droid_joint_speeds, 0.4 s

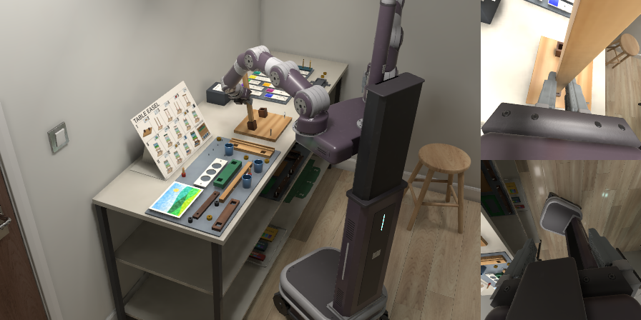R joints 47 5 29 121 0 34 7, 227 -366 1065, -11 12 -99, -81 -58 2, 94. L joints 2 71 2 67 -111 -47 -111, 631 55 968, 25 -67 -69, -85 -49 16, 20. Torso joints 823. Base. Camera -1145 1369 2112, 68 -48 -56, -58 -81 0

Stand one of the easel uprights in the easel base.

[0.00, 0.00, 0.00, 0.00, 0.00, 0.00, 0.00, 0.00, 0.00, 0.06, 0.01, -0.04, 0.02, 0.01, -0.03, 1.00, 0.000, 0.000, 0.000, 0.000]
